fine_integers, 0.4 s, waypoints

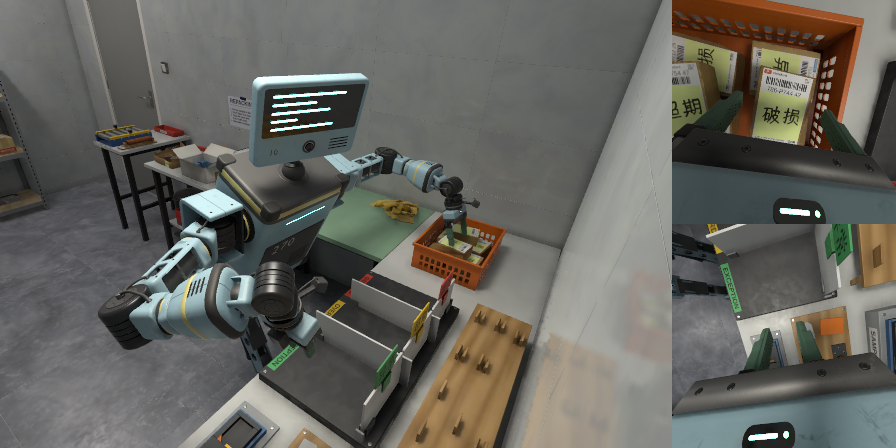R 465 -332 291, -2 34 -94, 100 7 0, 34. L 443 588 149, 34 -1 -94, -3 -100 0, 108. Base. Camera 852 -727 885, -54 69 -48, 77 64 4
46522,-33186,29056,-19578,-20924,-3485,3388,44275,58844,14922,30847,-492,5397,10834,0,0,0

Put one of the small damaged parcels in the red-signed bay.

46411,-33199,29149,-19533,-20931,-3469,3388,44275,58844,13722,30879,-490,5427,10834,-8,-6,0
